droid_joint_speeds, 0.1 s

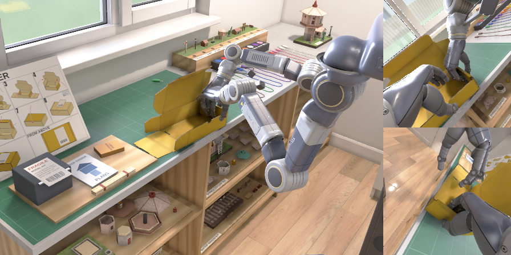R joints 7 56 -30 38 60 -82 -80, 598 -69 790, 0 -2 -100, 2 100 -2, 5, tips 16 40 123, 21 61 125, 4 59 125, -12 59 121, -28 58 109. L joints 0 18 -23 98 8 -61 6, 543 13 854, 23 -19 -95, -90 34 -28, 57, tips 15 -11 125, 21 -83 125, 4 -82 125, -12 -85 122, -28 -107 100. Torso joints 547. Base. Camera -199 1167 1572, 51 -70 -50, -78 -62 6

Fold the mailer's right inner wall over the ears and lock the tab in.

[0.02, -0.01, 0.01, 0.02, 0.00, -0.02, 0.02, 1.00, 0.000, 0.000, 0.000, 0.000, 0.000, 0.000, 0.000, 0.000, 0.000, 0.000, 0.000, 0.000, 0.000, 0.000, 0.000, -0.13, -0.19, -0.02, 0.06, -0.30, 0.36, 0.37, 0.52, 0.000, -0.041, 0.000, 0.000, 0.030, 0.000, 0.000, 0.024, 0.000, 0.000, 0.015, 0.000, 0.000, 0.000, 0.000, 0.000, 0.000, 0.000, 0.00]
